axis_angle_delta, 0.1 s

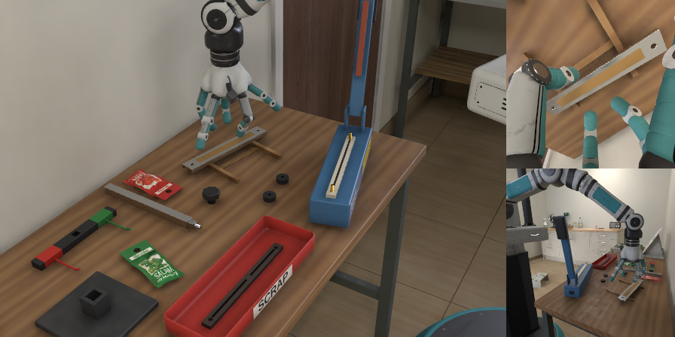R 611 393 82, 0 0 -100, 99 10 0, 54, tips 0 -35 147, 113 -37 129, 21 29 147, -20 28 147, -112 -36 129. Base. Camera -346 1079 731, 66 -52 -54, -63 -78 -3

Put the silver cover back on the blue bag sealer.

position: 1.0 0.1 -2.1; rotation: 0.86 0.51 0.00 0.5; gripper: 4.9; thumb: 0.0 0.1 0.0; index: -0.1 0.0 0.0; middle: -0.1 -0.1 0.0; ring: 0.1 -0.1 0.0; little: -0.1 0.0 0.0
